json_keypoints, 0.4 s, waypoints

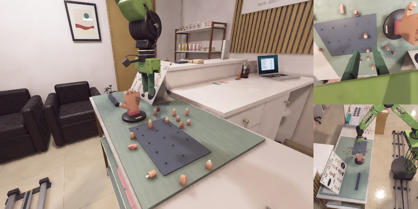R 875 105 188, 0 0 -100, 10 100 0, 33. Base. Camera 525 -340 362, 61 70 -37, 74 -67 -3
{"arm": {"points": [874.6, 105.3, 308.0, 872.1, 78.7, 188.0, 877.3, 131.7, 188.0]}, "base": [0.0, 0.0, 0.000]}

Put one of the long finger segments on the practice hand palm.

{"arm": {"points": [875.1, 105.4, 205.7, 872.7, 78.8, 85.7, 878.0, 131.8, 85.7]}, "base": [-0.1, -0.2, 0.000]}
